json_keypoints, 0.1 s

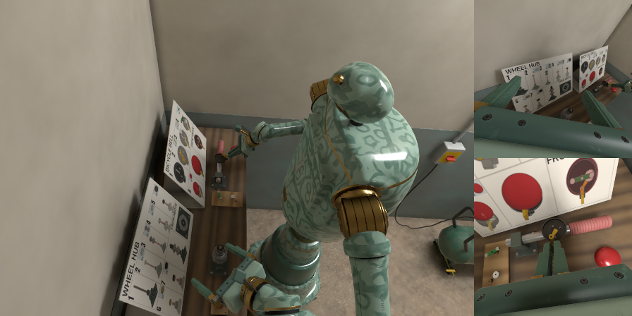R 341 -315 103, 65 1 -76, 0 -100 -1, 5. L 385 333 433, 68 -58 -44, -65 -76 0, 110. Base. Camera 383 608 1177, -5 -64 -76, -100 -1 8
{"right": {"points": [263.3, -316.3, 194.6, 340.6, -302.6, 103.0, 340.7, -327.6, 102.8]}, "left": {"points": [303.1, 403.0, 486.8, 342.8, 283.6, 433.8, 427.0, 382.7, 433.2]}, "base": [0.0, 0.0, 0.000]}

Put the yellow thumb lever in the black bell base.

{"right": {"points": [268.2, -322.0, 184.4, 345.4, -310.3, 92.6, 345.8, -330.3, 92.6]}, "left": {"points": [303.2, 403.2, 486.7, 342.8, 283.8, 433.7, 427.0, 382.9, 433.1]}}
